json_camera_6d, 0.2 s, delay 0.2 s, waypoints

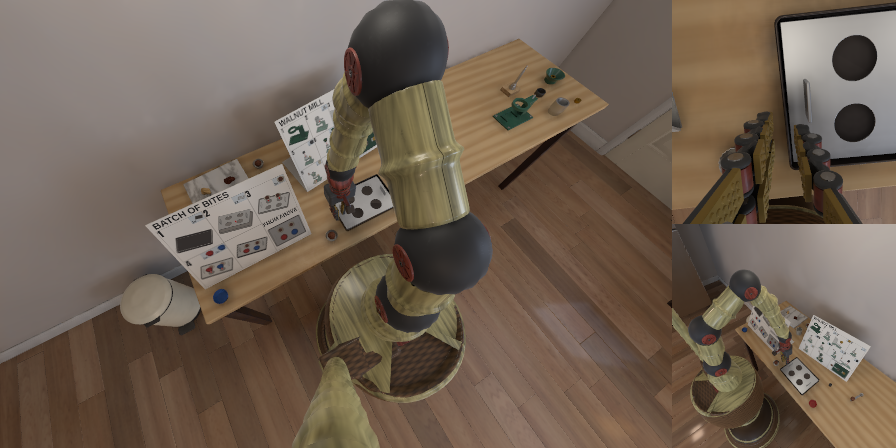R 11 -45 957, 0 40 92, 91 -39 17, 18. Base. Camera 931, 0 -41 -91
{"arm": {"position": [0.011, -0.045, 0.957], "rotation": [-0.422, -0.832, 0.360, 0.907, -0.386, 0.170], "gripper": 0.018}, "base": [0.000, 0.000, 0.000]}

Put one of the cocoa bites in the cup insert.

{"arm": {"position": [-0.016, 0.014, 0.919], "rotation": [-0.310, -0.871, 0.381, 0.951, -0.285, 0.121], "gripper": 0.066}, "base": [0.000, 0.001, 0.000]}
